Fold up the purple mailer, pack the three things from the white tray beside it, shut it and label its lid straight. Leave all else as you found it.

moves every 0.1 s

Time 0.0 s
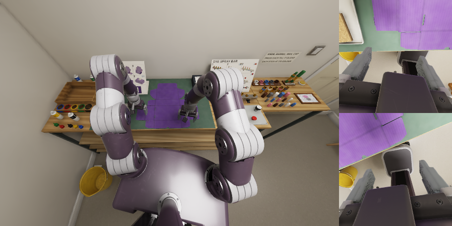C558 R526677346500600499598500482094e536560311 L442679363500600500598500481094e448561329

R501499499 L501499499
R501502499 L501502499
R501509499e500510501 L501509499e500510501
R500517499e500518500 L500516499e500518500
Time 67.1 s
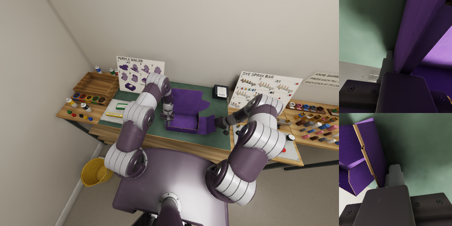C558 R573702344448585507584553489000e588591314 L492704348495593463599500486013e484588341

R490481501500500500510
R489479501
R486480501499499502540
R483481500498498503500
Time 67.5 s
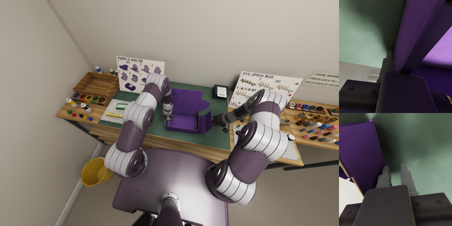C558 R569694344447585507584553489038e584583313 L492704348495593462599500486013e484589341

R479483498496497503522
R475486496494496503500
R471489495493495503496
R469495495493495502500
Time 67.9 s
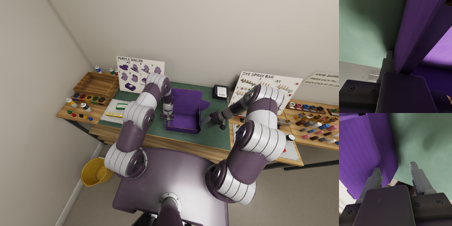C558 R559688343444583498582556489060e578579315 L492704348494593463599500486013e484588341

R469499495493495500500
R469502496492495495500
R470502498492496491500
R480502499495497493500
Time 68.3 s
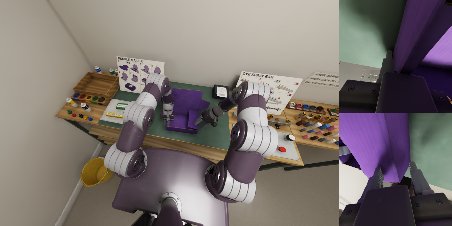C558 R548688342448584487585551489055e568578319 L492704347494593463599500486013e484588341

hold
R499501500
hold
hold
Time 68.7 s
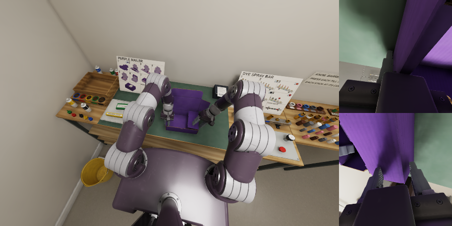C558 R545688341451586483587547489056e566578319 L492704348494593463599500486013e484588341

hold
R498505498497500493500
R496510497493499486497
R495512495492499483500
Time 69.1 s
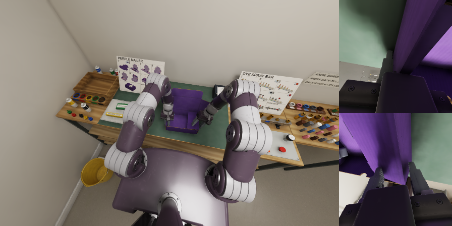C558 R544691341463590477593535487053e562578321 L492704348494593463599500486013e484588341

R497514495493499483493
R499516494493499483500
R499520493493499483494
R501523495496499484500
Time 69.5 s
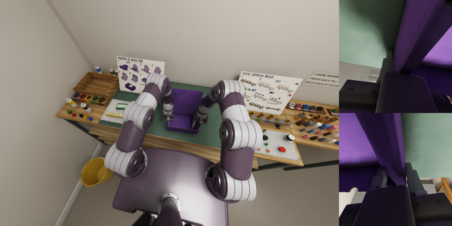C558 R544698338487594468599509486041e553581324 L492704348494593463599500486013e484588341

R501526495497499487500
R504517496497500493500
R506506497496500498488
R508500498495500500500
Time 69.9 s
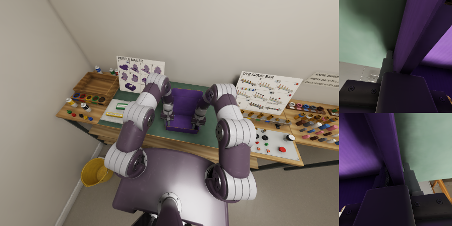C558 R546703337495593464599500486032e550588326 L492704347495593463599500486013e484588341

R508499498494500500490
R508499498493500500490
R508499498494500500500
R506499498496500499476
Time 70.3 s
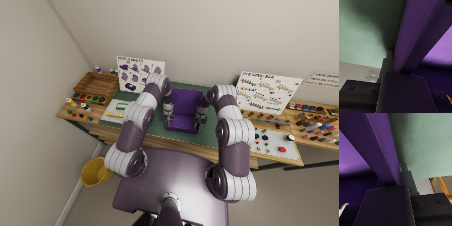C558 R548703337493590457599501486020e552591328 L493704347495593463599500487013e485588341

hold
hold
hold
hold
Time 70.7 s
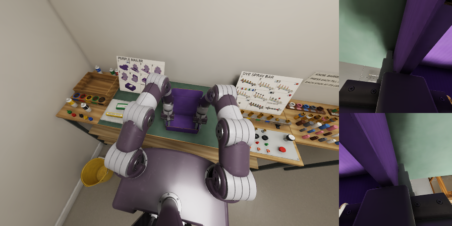C558 R548702337494590457599501487014e552591328 L493704348495593463599500487013e484588341

hold
hold
hold
hold
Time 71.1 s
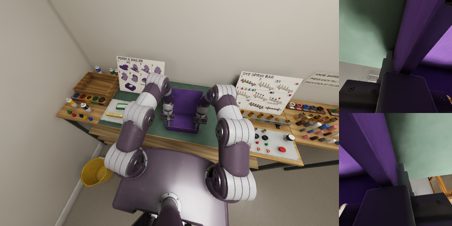C558 R549702337494590456599500486013e552591328 L493704348495593463599500487013e484588341

R501501498
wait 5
R501503498
R501505498
R501507498
R501508498499500500509
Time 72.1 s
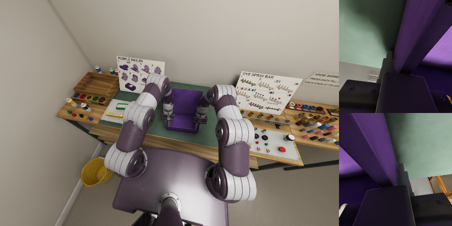C558 R549703338494590456599500487013e552591328 L493704348495593463599500487013e485589342

hold
R501506497
R501507497497500501500
R501508497
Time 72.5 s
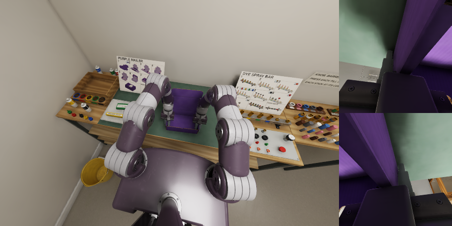C558 R549704338495591458599500487014e552591328 L493704348495593463599500487013e485589342

R501509497
R501510496494500501500
R501511496
R501511496
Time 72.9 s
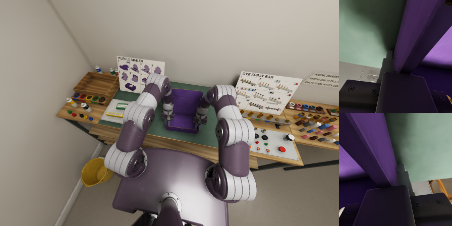C558 R549704339495591460599500487014e552591329 L493704349495593463599500487013e485589342

R501511495
R501511495
hold
hold
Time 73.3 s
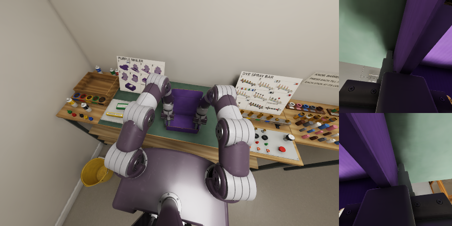C558 R549705339495592461599500487014e552591329 L493704349495593463599500487013e485589342

R501503496492500501522 L498507497
R501495497493500501500 L498509497
R500488498494499501500
R500482501498499501500
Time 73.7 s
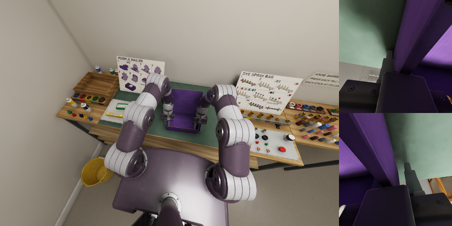C558 R549702338495591458599500487036e551590328 L492704348495593463599500487013e484588342

R501475506506500502500
R502471510513501504500
R503469513516501506500
R505469513517501507500
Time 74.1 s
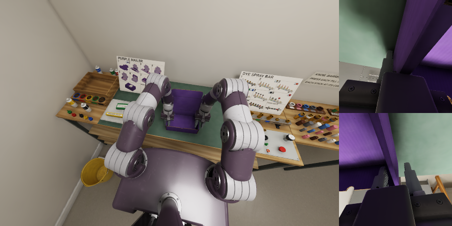C558 R550691342490596473599507487036e554576322 L492704348495593463599500487013e484589342

R508470513517502508500
R513471513516502509464
R521471517515503510500
R530470522514503510500
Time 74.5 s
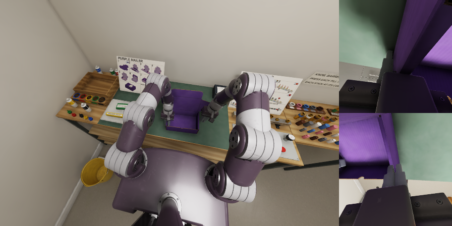C558 R556678348476597498596523488000e562564313 L492704348495593463599500487013e484589342

R537471526514504509500
R539472529513504508500
R536475534512504507500
R529478539512503506500
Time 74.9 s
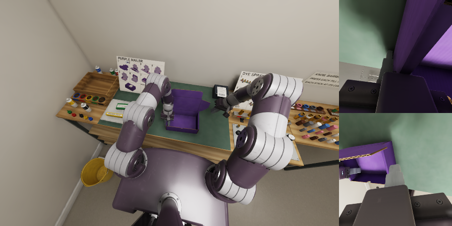C558 R569668358465592516592537488000e573562307 L492704348495593463599500487013e484589342

R511486544509503504500
R492494542506503501500
R475500521
R467500495
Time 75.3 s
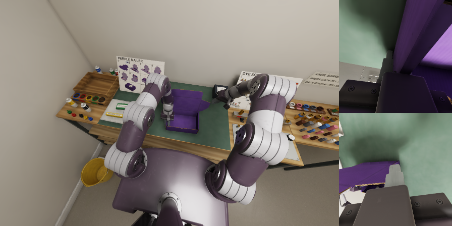C558 R570663374462588528590542489000e573565311 L492704348495593463599500487013e484588341

R473501471501500499500
R482501457
R481502455500500499500
R473501461500500498500
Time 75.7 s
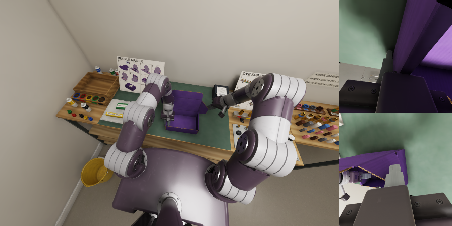C558 R562663360463588530590541489000e568558303 L492704348494593464599500485013e484589342

R463501480502501497500
R457500502504502496500
R460500522504502495500
R467500536505502495500
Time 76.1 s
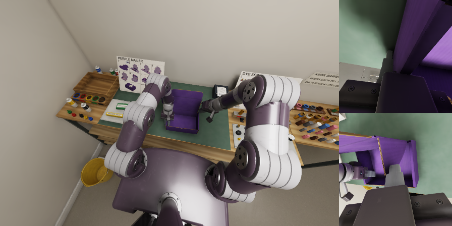C558 R546663358470589535593536489000e557555299 L492704348495593463599500486013e484589342

R477500544506502497500
R486499543506502499500
R494498529504501500500
hold
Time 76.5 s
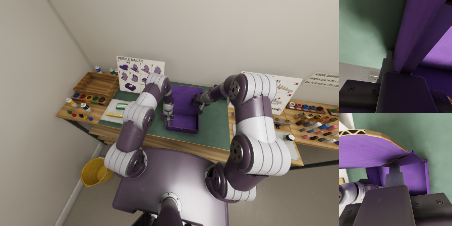C558 R539663373474587541593534489000e553559306 L492704348495593464599500486013e484589342

hold
hold
hold
hold
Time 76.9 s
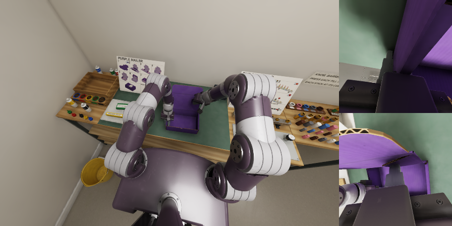C558 R539663374473587542593534489000e553559306 L492704348495593464599500486013e484589342

hold
R500500497
R503501477496498499500
R505502456491497499500 L498507496496499500523
R502508447487496499500 L498501495494499501500
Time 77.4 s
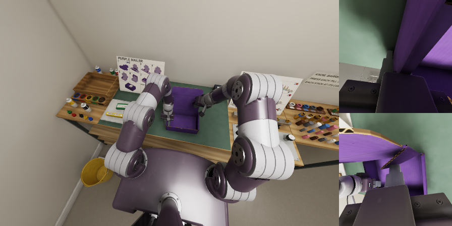C558 R541663364473589537594533489000e553556302 L492704348495593464599500486020e484589342

R495515449484496498500 L498494495493499501500
R482525462482495497500 L498488495492498501500
R472534475482495497500 L499483497495498500500
R471541483484496497500 L499477503503499496500
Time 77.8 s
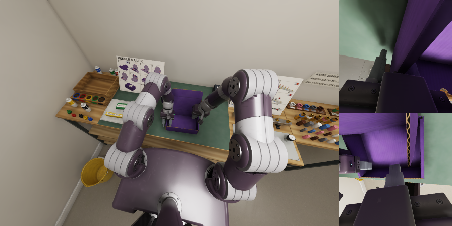C558 R535673348475596513596526488000e549556306 L492700346495590457599500488036e483587341

R476544488487497497500 L499473509511499493500
R486545493493498499500e488536531 L499471511514499491500e492478492
R495545496498499500500 L498470512514498489500e482464485
R500545498 L496470513515498488500e479465486
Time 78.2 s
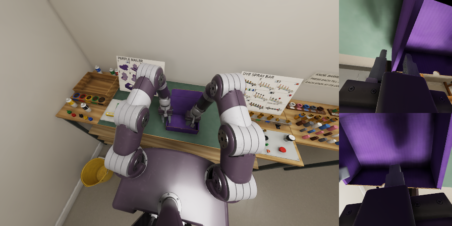C558 R528692344478597499597522488000e544571318 L492688351508596474599489489036e478571335

R501543500 L492471514514497488464
R501533500 L486472520512497487500
R501521500 L479472526511497487500
R500510500 L473472532511496488500
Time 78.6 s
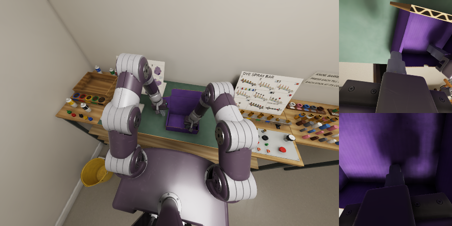C558 R528706344477597500597522488000e544584323 L486676359526596493596473489000e465560330

R500504500500500500500 L470473534511496488500
L469474536510496489500
L471476534509496490500
L482484522506498494500
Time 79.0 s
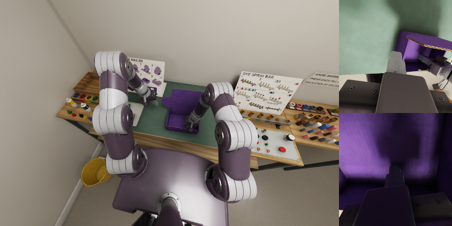C558 R529706345478597499597522489000e544584323 L473665374542590509591459490000e452557328

L494494507503499498500
L500499500
hold
hold
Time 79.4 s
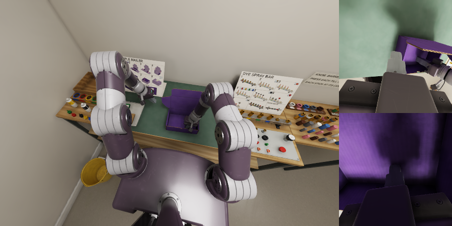C558 R529706345478597499597522489000e544584324 L471663377543589512590458490000e451557328

R500505500
R500506500
R500507500
L501500500
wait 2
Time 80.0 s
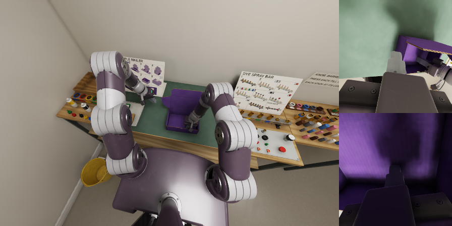C558 R529706345478597500597522489000e544584324 L471663377543589512590458490000e451557328

hold
L507500521502500499500
L515500539503500499500
L527500534503499500500
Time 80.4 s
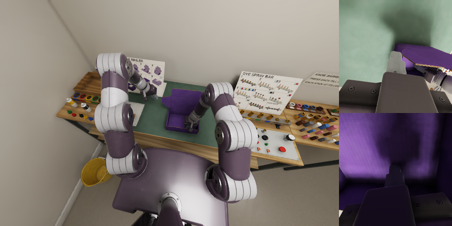C558 R529706345478597500597522489000e544584324 L475664387544589514590457489000e452561332

L535499514
L527498488502500500500
L512499467
L503499457
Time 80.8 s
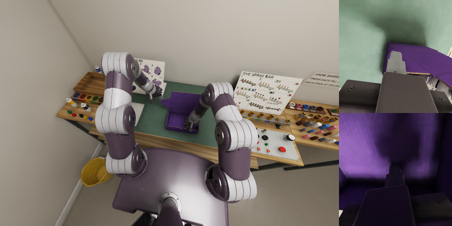C558 R529706345477597500597522489000e544584324 L484663380543589516590458488000e458559330

L503499455501499500500
L512499459501499501500
L522500465502500502500
L533500481503499503500
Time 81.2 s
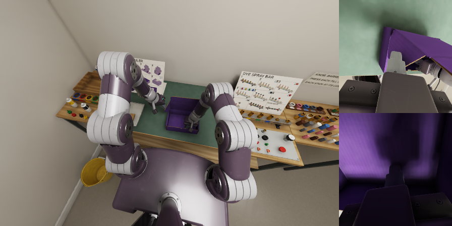C558 R529706345478597500597522489000e544584324 L490663364541589520591460488000e462553320

L540500497504498504500
L540500515505498503500
L537500526505499502500
R500507500 L530500534506499501500
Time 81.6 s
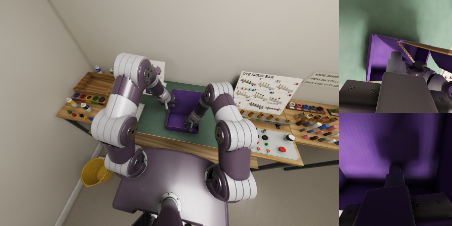C558 R529706345478597500597522489000e544584324 L506663371536589528593466488000e472554319

L523500537506498499500
L513499526
L505498511502500499500
hold
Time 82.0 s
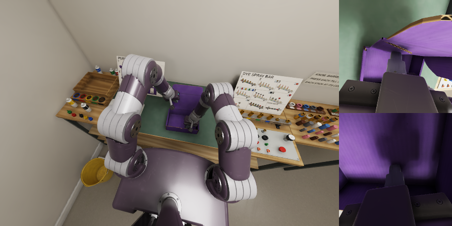C558 R529706345477597500597522489000e544584324 L510663379536587532593466488000e475557322

hold
hold
hold
hold
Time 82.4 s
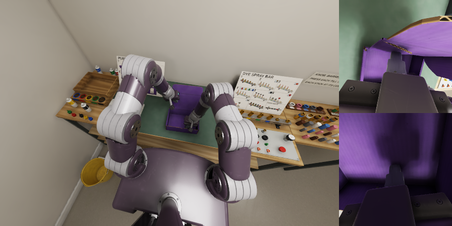C558 R529706345477597500597522489000e544584324 L510663379536587532593466488000e475557322

L498500497499500500500
L488500474495501502500
R500503499 L477500449490503505500
R500483499 L470500437487505508500
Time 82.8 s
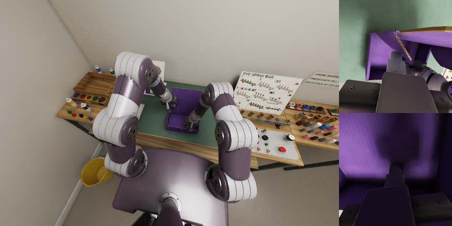C558 R529706344477597499597522489000e544584323 L504663365533591523594469488000e473553318

R500458498500501500500 L464500439487505510500
R503442497501501500500 L451502457489504512500
R508441493502501499500 L437506479491502513540
R520449488505502498500 L430511496493501512540
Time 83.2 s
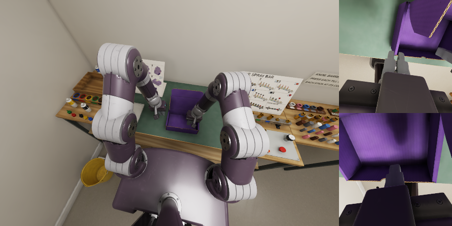C558 R531683343478598503597522488000e545566316 L482664351519598509598482487023e467546315

R533457485508502498500 L430514506495501510540
R543464482508502498500 L432516510496500508540
R549468484508502498500 L433517510497499507536
R551470491505502498500 L433518510497499506500
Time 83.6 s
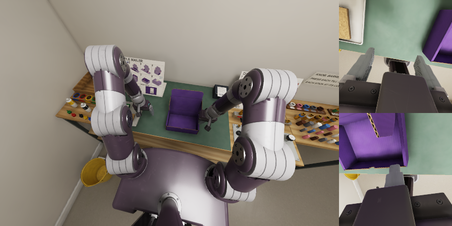C558 R549668337480597515597522487000e555551299 L454671355510599503599490488084e453550323

R552471499503501498500 L432518511498500506500
R553472505 L432518513498500506500
R550474506 L435521512498499506500
R533483503 L445531509498499506500
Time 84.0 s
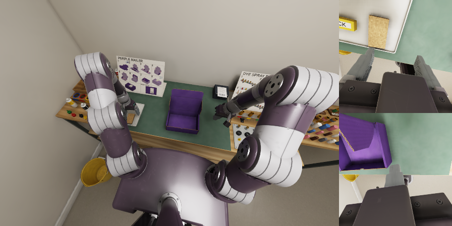C558 R569657340481597517597521487000e565545292 L426680361504600500599496489084e437560329

L458538506498500505500
L476528502
R501499499
L499501499
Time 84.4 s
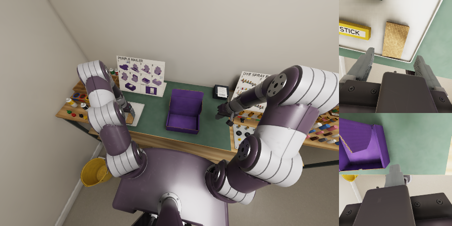C558 R571657340482597517597521487000e566545291 L418689362501600498599499489084e431570333

hold
hold
hold
L497518503500501500496
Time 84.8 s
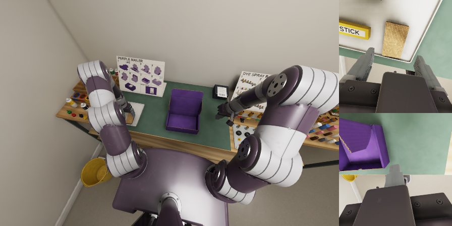C558 R571657340482597517597521487000e566545291 L418689362500600498599500489084e430570334

L495536507
L496540505500501500496
L498532502
L500518499
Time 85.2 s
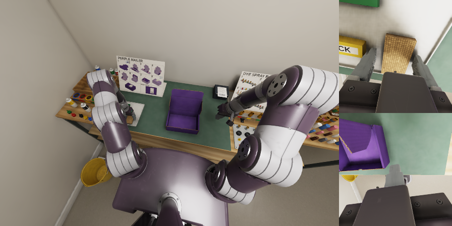C558 R571657340482597517597520487000e566545291 L417705364501600497599499488075e428583338

hold
hold
L500499499501500500496
hold
